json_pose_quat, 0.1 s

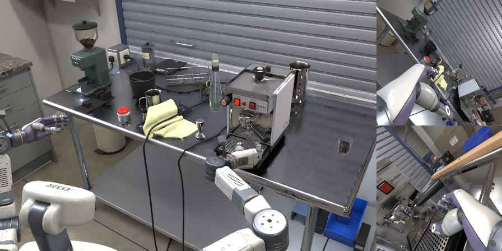R 703 -444 114, 98 -7 -17, -7 -100 0, 33, tips 15 19 124, 21 68 125, 4 67 125, -13 68 121, -28 90 109. L 600 262 231, 25 -97 -3, -96 -25 12, 96, tips 15 12 123, 21 -106 124, 4 -106 125, -13 -107 122, -28 -104 102. Base. Camera -450 -427 902, 84 16 -52, 16 -99 -4
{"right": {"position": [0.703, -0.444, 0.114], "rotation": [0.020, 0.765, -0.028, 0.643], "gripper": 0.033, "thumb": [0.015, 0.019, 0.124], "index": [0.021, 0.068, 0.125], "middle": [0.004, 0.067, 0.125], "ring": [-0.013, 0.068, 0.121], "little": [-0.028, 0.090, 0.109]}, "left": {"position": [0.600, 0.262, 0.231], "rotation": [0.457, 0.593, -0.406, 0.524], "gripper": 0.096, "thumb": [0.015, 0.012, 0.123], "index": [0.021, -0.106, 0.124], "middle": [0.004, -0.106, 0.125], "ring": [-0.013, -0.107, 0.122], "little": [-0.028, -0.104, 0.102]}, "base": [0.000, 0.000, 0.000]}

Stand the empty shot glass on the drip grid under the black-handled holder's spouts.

{"right": {"position": [0.723, -0.423, 0.112], "rotation": [0.028, 0.766, -0.035, 0.641], "gripper": 0.019, "thumb": [0.016, 0.032, 0.122], "index": [0.021, 0.062, 0.124], "middle": [0.004, 0.062, 0.124], "ring": [-0.012, 0.066, 0.121]}}
